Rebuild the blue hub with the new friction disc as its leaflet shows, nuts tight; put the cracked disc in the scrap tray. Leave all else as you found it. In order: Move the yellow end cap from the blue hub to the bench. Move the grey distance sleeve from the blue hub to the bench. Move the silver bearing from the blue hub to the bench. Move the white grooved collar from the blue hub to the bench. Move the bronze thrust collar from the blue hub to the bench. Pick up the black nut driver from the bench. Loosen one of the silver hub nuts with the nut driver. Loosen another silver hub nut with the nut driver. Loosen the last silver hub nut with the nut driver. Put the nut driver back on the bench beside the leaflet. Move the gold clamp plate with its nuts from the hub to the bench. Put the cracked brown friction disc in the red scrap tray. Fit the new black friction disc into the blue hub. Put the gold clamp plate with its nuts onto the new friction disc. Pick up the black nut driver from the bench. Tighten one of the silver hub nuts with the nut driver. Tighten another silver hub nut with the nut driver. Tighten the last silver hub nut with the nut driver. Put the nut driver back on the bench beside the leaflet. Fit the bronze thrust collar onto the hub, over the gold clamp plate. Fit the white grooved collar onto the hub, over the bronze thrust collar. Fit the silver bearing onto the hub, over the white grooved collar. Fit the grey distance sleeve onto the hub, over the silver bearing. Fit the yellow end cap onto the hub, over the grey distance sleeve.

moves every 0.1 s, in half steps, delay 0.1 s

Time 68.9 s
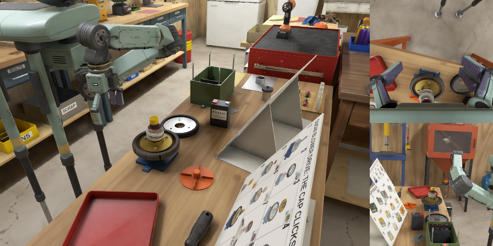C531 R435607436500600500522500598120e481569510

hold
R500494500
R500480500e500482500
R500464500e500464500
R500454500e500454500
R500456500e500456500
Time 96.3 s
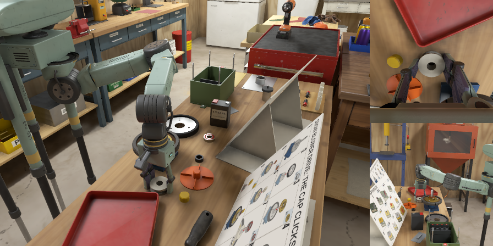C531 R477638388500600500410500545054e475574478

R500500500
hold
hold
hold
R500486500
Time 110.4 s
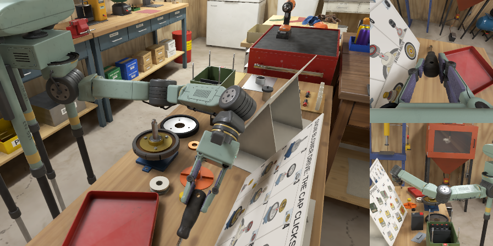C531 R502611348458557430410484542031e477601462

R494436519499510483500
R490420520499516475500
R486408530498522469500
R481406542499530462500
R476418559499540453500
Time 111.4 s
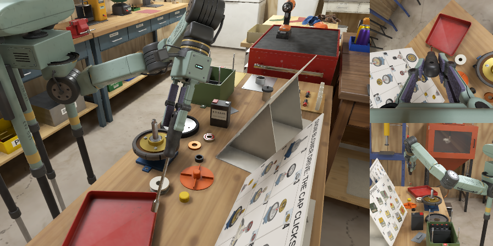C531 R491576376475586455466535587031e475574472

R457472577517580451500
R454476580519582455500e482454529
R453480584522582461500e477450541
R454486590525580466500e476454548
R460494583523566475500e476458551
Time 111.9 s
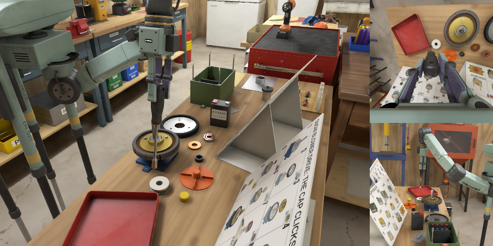C531 R478569398493598483548518586031e470561480

R470500575519554482500e472460555
R480504560514536491500e477474546
R487506545510522495500e485486538
R494504522e494496519
R499502507e499500504
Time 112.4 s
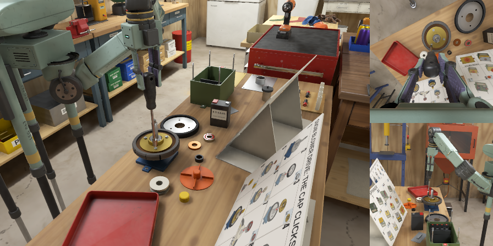C531 R472570414503600497577500564031e464553493

hold
hold
R500502500500516500500e500500500
R501506499501534501500e501502499
R503508500503544500500e504506498
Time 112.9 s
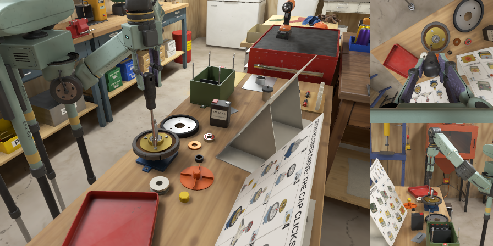C531 R472570414502600498582500557031e464553494

R503508500501546499500e504506498
R501508499500538500500e503506500
R503508500500526500500e503506500
R503510500500514500500e504506501
R500512500
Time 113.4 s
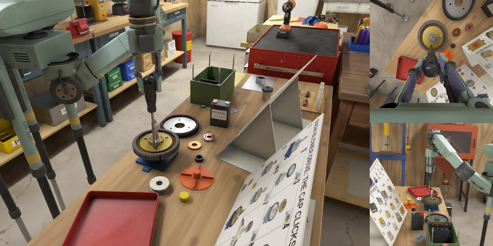C531 R473573414501600498596499527031e465555494

hold
R500508500
hold
hold
R499508499501450501500
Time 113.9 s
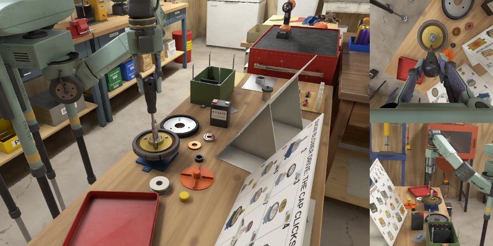C531 R473573414502600498596499526031e465555494

R497506497501402501500
R497506497501382501500
R498506496501380501500e479472502
R500506494501380501500e495492493
R500506494501378501500e505504488
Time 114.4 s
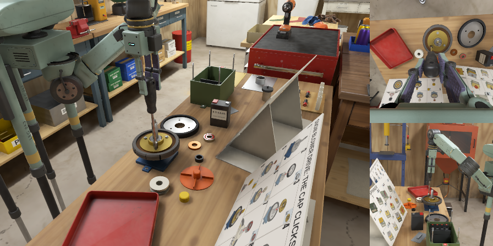C531 R472573413502600500540499592031e460548496

R501506496500378500500e509510490
R504506496500380500500e505504494
R506506497500380500500e500498497
R504506498500380500500e501502499
R503506500500380500500e494492503
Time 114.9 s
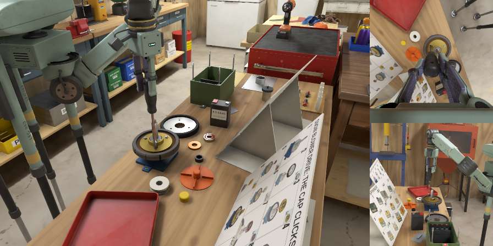C531 R473573412500600502435499576031e460548493

R503506500500382500500e492488503
R504506498501382501500e496494502
R506506497501380501500e499500499
R506506500501378501500e501502501
R506506503500380500500e502504507
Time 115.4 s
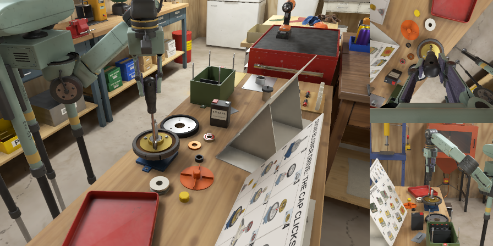C531 R474573412498600502403499477031e459546493

R506506505500378500500e500504508
R506506505500380500500e499502510
R503506506501378499500e498500511
R500506506503382500500e498500511
R499506504503380500500e496502510
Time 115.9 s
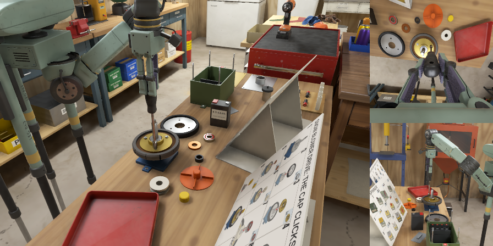C531 R474573413498600499478498402031e459546495

R499506504503380500500e499502507
R497506503501378501500e499502507
R500506503501380501500e499500507
R500506503501380501500e499500504
R499506504501388501500e499502504
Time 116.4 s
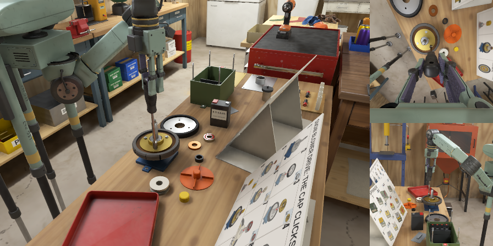C531 R474573414500600498577499436031e458546497

R497498503500432500500e500502500
R500492500501492501500
R501490499501550501500
R503494497500594500500
R504500498499612499500
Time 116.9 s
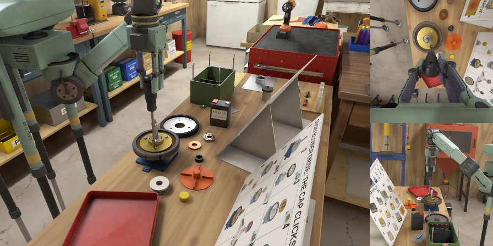C531 R474572414499600498584500446031e459548496

R503500497500616500500e523530483
R501500496500616500500e511510488
R501500496500618500500e501498493
R501500496499618499500e497494494
R500500494499618499500e497494494
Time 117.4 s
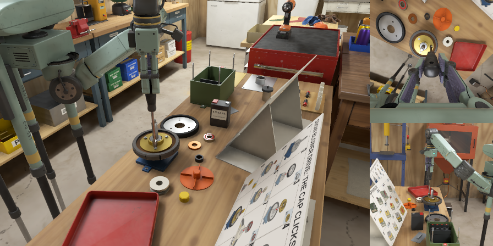C531 R475572413498600500492499400031e464554492

R498498496500618500500e497492494
R497498497500616500500e497492494
R497500497499616501500e497494497
R497500497499618501500e497496497
R496500499500618500500e497496497
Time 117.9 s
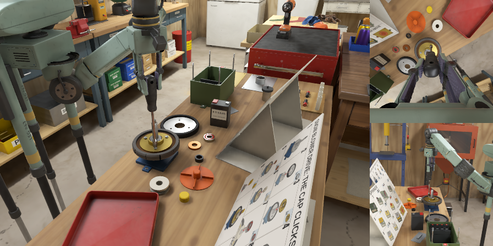C531 R474572412498600501408499462031e464552491

R494500500499616499500e499498499
R494498500500618500500e499498501
R496498502500616500500e499498501
R496500502500616500500e500500503
R497500503500616500500e502502504
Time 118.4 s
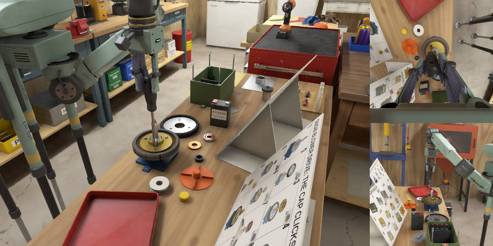C531 R473572412501600502424499565031e463551491

R497500503500616500500e502502504
R499500504500618500500e500504506
R499500504500618500500e500506506
R500498506500616500500e502506507
R500498506501618501500e503506506
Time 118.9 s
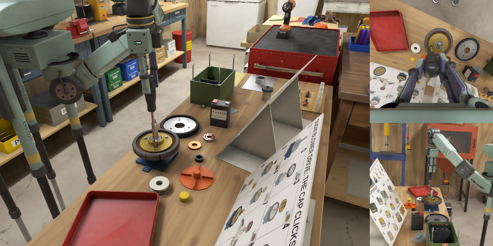C531 R472572413502600500523499597031e464553492

R502500504501616501500e503506506
R503500503500618500500e502504504
R503500503499608501500e500504506
R501508501500570500500
R500514500
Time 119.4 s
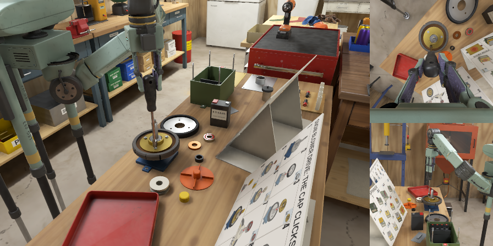C531 R473572414501600499595500531031e464554494

R500510500500504500500
R500506500
hold
hold
R500506497500450500500e485478511
R497506497500400500500
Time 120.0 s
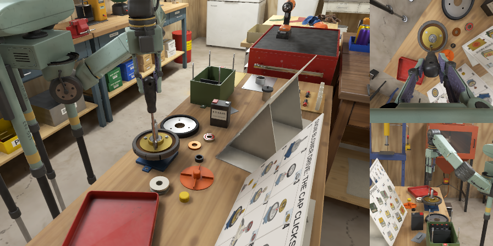C531 R473573414502600499597499526031e465555494

R497506497500382500500
R498506496501382501500e486480501
R500506494501380501500e502500491
R501506496501382501500e507506490
R503506497500380500500e504504493
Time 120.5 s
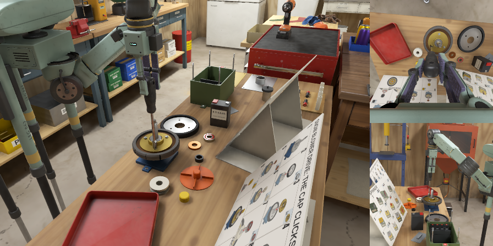C531 R472573413502600500529499596031e460548495

R504506496500378500500e505506491
R504506496503378500500e501500493
R504506496503380500500e500498494
R504506498500380500500e501502499
R506506500500380500500e494494503
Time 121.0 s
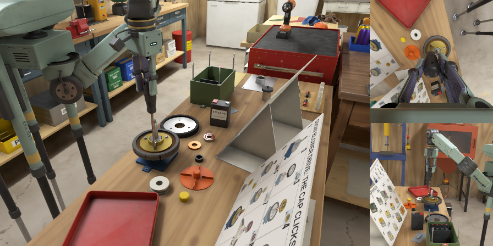C531 R473573412500600502427499568031e460548493

R507506501501378501500e492490506
R507506501501378501500e496494504
R504506501503378500500e499500504
R503506503503380500500e500502506
R504506504501380501500e498502509
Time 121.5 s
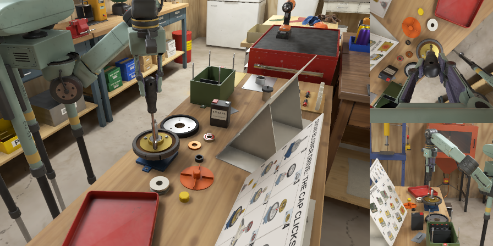C531 R474573412498600501406499465031e459546493

R503506506501382501500e499502510
R502506504501380501500e499502510
R502506504501380501500e499502510
R500506506501378501500e499502510
R499506504501380501500e499502510
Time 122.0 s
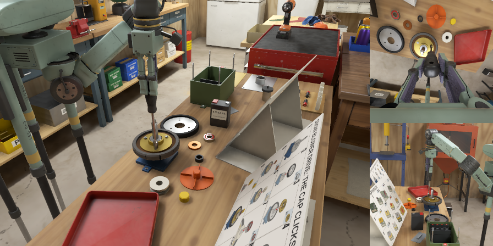C531 R474573413498600499489499401031e459546495

R499506504501380501500e499502507
R497506503501378501500e499502507
R497506503501378501500e500502506
R496506502501390501500e500502503
R497498500501434501500
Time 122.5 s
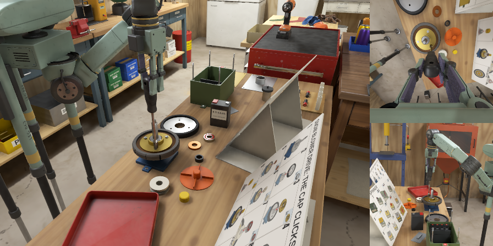C531 R474573414500600498584499445031e458546497

R500492500501492501500e505506494
R501492499500550500500e523526486
R504496498500594500500e535542483
R504500498500612500500
R503500497500614500500e520526483
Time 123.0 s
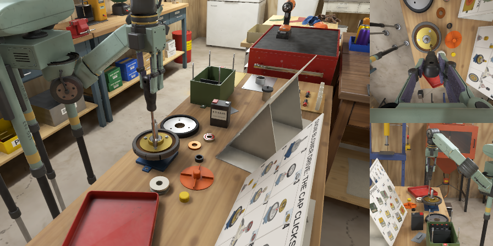C531 R474571414499600498578499438031e462551495

R501500496500618500500e505508491
R501500496500618500500e498496496
R500500497499616499500e497494497
R500498497499616499500e497494497
R500498497500616500500e497492494
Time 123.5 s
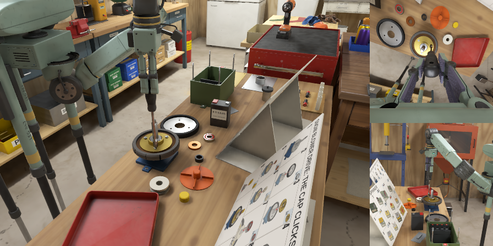C531 R474572413498600500481499402031e464553492

R498498496499616501500e497492494
R497500497499616501500e496494496
R497500497500618500500e497496497
R497500497500618500500e498496496
R496500499500616500500e499496499
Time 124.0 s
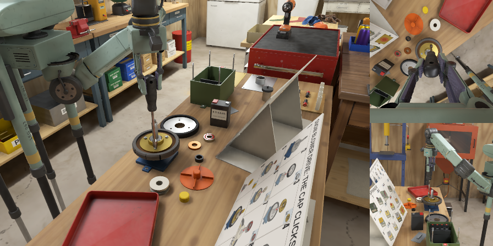C531 R474572412498600501404499473031e463552491

R497500500500616500500e499498501
R496498502500618500500e499500501
R496498502499616501500e500502503
R496500502499618501500e502502504
R497500503500616500500e502502504
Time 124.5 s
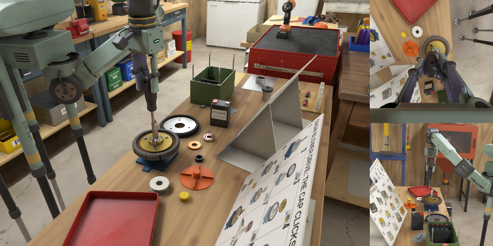C531 R473571412500600502432499573031e463551491

R499500504500614500500e502504504
R499500504500618500500e500506506
R500500503500616500500e502506507
R500498503500618500500e503506506
R502498504500618500500e503506506
